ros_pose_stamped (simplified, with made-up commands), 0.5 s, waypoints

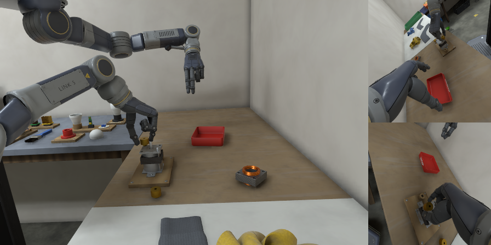R 358 212 100, -1 0 -100, 58 81 0, 17, tips 15 24 124, 15 69 125, 6 43 69, -9 39 61, -22 39 55. L 418 525 207, 0 0 -100, -28 96 0, 96, tips 15 12 123, 24 -105 124, 6 -106 125, -10 -40 66, -21 -39 60. Base. Camera 692 -389 326, -31 91 -26, 95 30 -6
right_pose: {position: {x: 0.3580, y: 0.2124, z: 0.0997}, orientation: {x: -0.306, y: -0.952, z: 0.001, w: 0.003}}
right_gripper: {position: 0.0166}
right_thumb: {thumb_x: 0.0153, thumb_y: 0.0243, thumb_z: 0.1244}
right_index: {index_x: 0.0152, index_y: 0.0687, index_z: 0.1253}
right_middle: {middle_x: 0.0063, middle_y: 0.0431, middle_z: 0.0690}
right_ring: {ring_x: -0.0095, ring_y: 0.0393, ring_z: 0.0606}
right_little: {little_x: -0.0215, little_y: 0.0395, little_z: 0.0546}
left_pose: {position: {x: 0.4182, y: 0.5254, z: 0.2070}, orientation: {x: -0.139, y: 0.990, z: 0.000, w: 0.001}}
left_gripper: {position: 0.0960}
left_thumb: {thumb_x: 0.0150, thumb_y: 0.0123, thumb_z: 0.1230}
left_index: {index_x: 0.0239, index_y: -0.1054, index_z: 0.1243}
left_middle: {middle_x: 0.0060, middle_y: -0.1062, middle_z: 0.1253}
left_ring: {ring_x: -0.0102, ring_y: -0.0404, ring_z: 0.0662}
left_little: {little_x: -0.0213, little_y: -0.0387, little_z: 0.0600}
base: {forward: 0.0000, left: 0.0000, turn_left: 0.000}

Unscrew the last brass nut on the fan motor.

right_pose: {position: {x: 0.3583, y: 0.2122, z: 0.1000}, orientation: {x: -0.756, y: -0.655, z: 0.003, w: -0.002}}
right_gripper: {position: 0.0092}
right_thumb: {thumb_x: 0.0153, thumb_y: 0.0303, thumb_z: 0.1246}
right_index: {index_x: 0.0152, index_y: 0.0654, index_z: 0.1253}
right_middle: {middle_x: 0.0063, middle_y: 0.0434, middle_z: 0.0748}
right_ring: {ring_x: -0.0095, ring_y: 0.0399, ring_z: 0.0661}
right_little: {little_x: -0.0209, little_y: 0.0387, little_z: 0.0592}
left_pose: {position: {x: 0.4184, y: 0.5255, z: 0.2068}, orientation: {x: -0.139, y: 0.990, z: 0.000, w: 0.001}}
left_thumb: {thumb_x: 0.0150, thumb_y: 0.0120, thumb_z: 0.1231}
left_index: {index_x: 0.0231, index_y: -0.1057, index_z: 0.1242}
left_ring: {ring_x: -0.0102, ring_y: -0.0406, ring_z: 0.0661}
left_little: {little_x: -0.0213, little_y: -0.0390, little_z: 0.0607}
base: {forward: -0.0001, left: -0.0001, turn_left: 0.000}
